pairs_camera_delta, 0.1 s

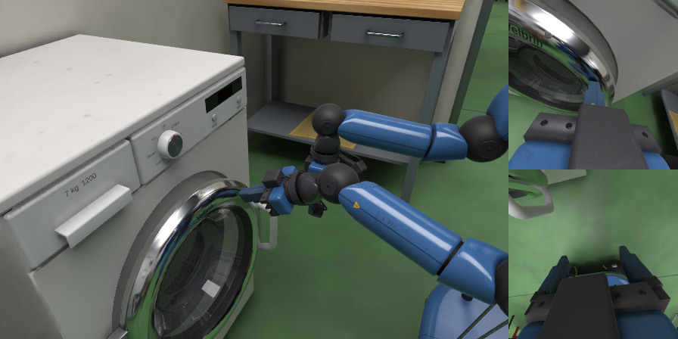R 172 76 968, 3 83 56, 47 -50 72, 94. L -15 56 833, -76 14 64, 38 -70 60, 0. Camera 1118, -3 -83 -56

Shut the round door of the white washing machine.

R: position x=+0 y=+0 z=+0 | L: position x=-16 y=-5 z=+10 rotation rx=+0.9 ry=-2.3 rz=+1.0
